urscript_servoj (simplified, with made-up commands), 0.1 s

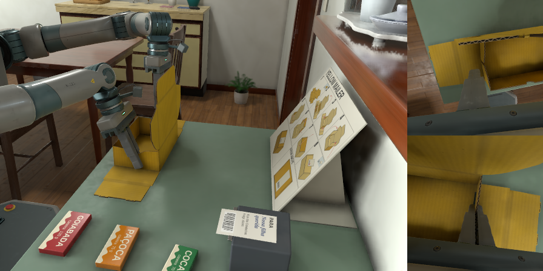R joints 96 31 -93 105 74 -83 76, 676 -122 21, 37 -1 -93, -2 -100 0, 2. L joints 100 28 -86 85 101 -94 57, 667 123 103, 0 -10 -99, -2 -99 10, 0. Torso joints 496. Base. Camera 975 -923 541, -13 88 -45, 99 16 4
right: servoj([1.6759, 0.5456, -1.6297, 1.8344, 1.2872, -1.4470, 1.3333])
right: rq_move(250)
left: servoj([1.7503, 0.4883, -1.5074, 1.4749, 1.7664, -1.6423, 0.9916])
left: rq_move(255)
set_torso([0.496])
set_base([0.000, 0.000, 0.0000])

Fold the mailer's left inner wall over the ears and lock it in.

right: servoj([1.6593, 0.5611, -1.6266, 1.8438, 1.2766, -1.4207, 1.3376])
right: rq_move(255)
left: servoj([1.7268, 0.5750, -1.4760, 1.5042, 1.7893, -1.6184, 0.9409])
set_base([0.000, 0.000, -0.0001])
